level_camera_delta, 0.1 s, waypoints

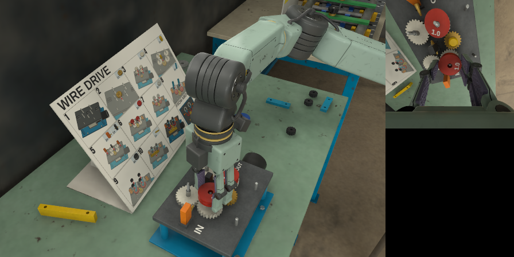R 32 506 415, 0 100 0, 67 0 -74, 47. Base. Camera 1467, 0 65 76, 100 0 0

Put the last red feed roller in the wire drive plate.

R500516500499500500490 B500500500
